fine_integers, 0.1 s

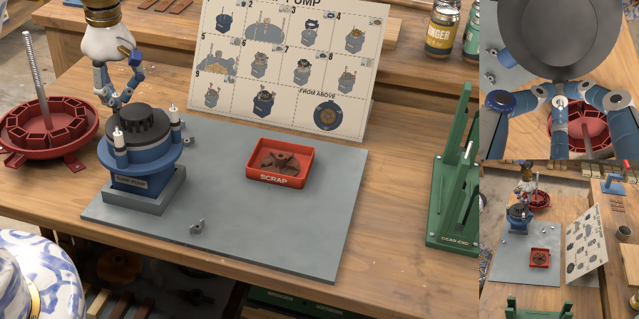R 507 26 994, 1 0 -100, -47 88 -1, 11, tips 0 -12 146, 12 7 146, -12 8 146. Base. Camera -247 -452 1530, 75 24 -62, 31 -95 1
50717,2597,99401,-7640,30366,-112,1069,0,-1198,14609,1235,709,14614,-1160,750,14614,0,0,0

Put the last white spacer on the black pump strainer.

50692,2567,98921,-7646,30357,-120,0,0,-504,14307,498,288,14214,-197,190,14115,-2,0,0
